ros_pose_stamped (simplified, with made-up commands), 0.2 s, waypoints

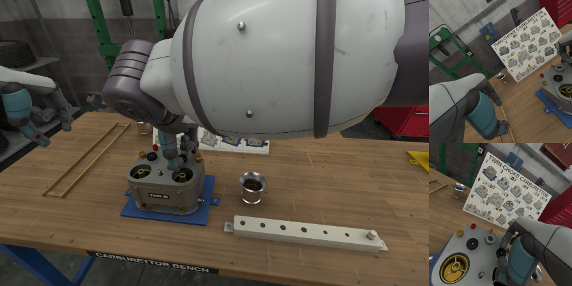R 735 -7 964, -5 1 -100, 98 -20 -5, 9, tips 20 38 132, 27 79 137, 9 56 78. L 702 280 1043, 1 0 -100, -100 3 -1, 23, tips 22 -28 153, 22 -89 155, 9 -54 92. Camera 385 -147 1284, 80 14 -59, 16 -99 -1
right_pose: {position: {x: 0.7353, y: -0.0074, z: 0.9640}, orientation: {x: -0.774, y: -0.633, z: 0.017, w: 0.020}}
right_gripper: {position: 0.0090}
right_thumb: {thumb_x: 0.0201, thumb_y: 0.0377, thumb_z: 0.1324}
right_index: {index_x: 0.0271, index_y: 0.0786, index_z: 0.1368}
right_middle: {middle_x: 0.0086, middle_y: 0.0555, middle_z: 0.0784}
left_pose: {position: {x: 0.7021, y: 0.2797, z: 1.0432}, orientation: {x: -0.698, y: 0.716, z: -0.003, w: 0.003}}
left_gripper: {position: 0.0233}
left_thumb: {thumb_x: 0.0216, thumb_y: -0.0277, thumb_z: 0.1530}
left_index: {index_x: 0.0225, index_y: -0.0887, index_z: 0.1549}
left_middle: {middle_x: 0.0088, middle_y: -0.0541, middle_z: 0.0925}

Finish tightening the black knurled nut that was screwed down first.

right_pose: {position: {x: 0.7347, y: -0.0082, z: 0.9649}, orientation: {x: -0.771, y: -0.636, z: 0.017, w: 0.020}}
right_gripper: {position: 0.0146}
right_thumb: {thumb_x: 0.0201, thumb_y: 0.0317, thumb_z: 0.1324}
right_index: {index_x: 0.0261, index_y: 0.0836, index_z: 0.1358}
right_middle: {middle_x: 0.0086, middle_y: 0.0555, middle_z: 0.0804}
left_pose: {position: {x: 0.7021, y: 0.2795, z: 1.0433}, orientation: {x: -0.698, y: 0.716, z: -0.003, w: 0.003}}
left_gripper: {position: 0.0232}
left_thumb: {thumb_x: 0.0219, thumb_y: -0.0273, thumb_z: 0.1530}
left_index: {index_x: 0.0224, index_y: -0.0885, index_z: 0.1549}
left_middle: {middle_x: 0.0088, middle_y: -0.0541, middle_z: 0.0926}
